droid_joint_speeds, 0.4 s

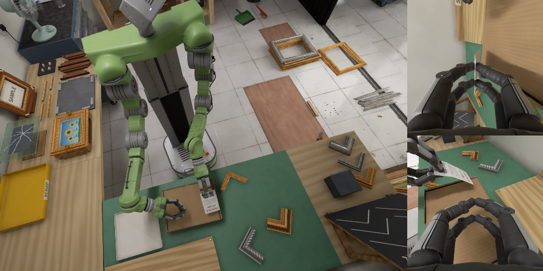R joints 20 1 62 37 86 -105 48, 637 -191 136, 43 70 -57, 85 -53 0, 0, tips 18 -6 146, 18 7 146, -18 6 146, -18 -7 146. L joints -32 -19 56 73 -9 -61 44, 618 -42 155, 87 -14 -47, -46 8 -88, 0, tips 18 5 146, 18 -6 146, -18 -6 146, -18 6 146. Torso joints 741. Base. Camera 810 -62 1162, -44 12 -89, 41 91 -8

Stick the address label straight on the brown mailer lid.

[-0.01, 0.00, 0.00, 0.00, -0.01, 0.01, 0.00, 1.00, 0.000, 0.000, 0.000, 0.000, 0.000, 0.000, 0.000, 0.000, 0.000, 0.000, 0.000, 0.000, 0.01, 0.00, 0.00, 0.00, 0.01, 0.01, -0.01, 1.00, 0.000, 0.000, 0.000, 0.000, 0.000, 0.000, 0.000, 0.000, 0.000, 0.000, 0.000, 0.000, 0.000, -0.060, -0.156, -0.117]
